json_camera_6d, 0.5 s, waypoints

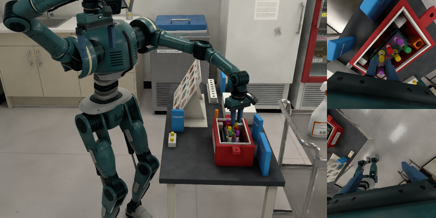R -215 -198 1064, 2 89 46, -62 37 -69, 110. L 331 55 1469, 2 88 47, -90 22 -38, 24. Base. Camera 880, -2 -89 -46
{"right": {"position": [-0.215, -0.198, 1.064], "rotation": [0.782, 0.271, -0.560, -0.622, 0.372, -0.689], "gripper": 0.110}, "left": {"position": [0.331, 0.055, 1.469], "rotation": [0.439, 0.412, -0.798, -0.898, 0.220, -0.381], "gripper": 0.024}, "base": [0.000, 0.000, 0.000]}

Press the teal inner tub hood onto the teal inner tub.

{"right": {"position": [-0.215, -0.198, 1.064], "rotation": [0.782, 0.271, -0.561, -0.622, 0.372, -0.689], "gripper": 0.110}, "left": {"position": [0.330, 0.030, 1.456], "rotation": [0.441, 0.409, -0.799, -0.897, 0.225, -0.381], "gripper": 0.024}, "base": [0.000, 0.000, 0.000]}
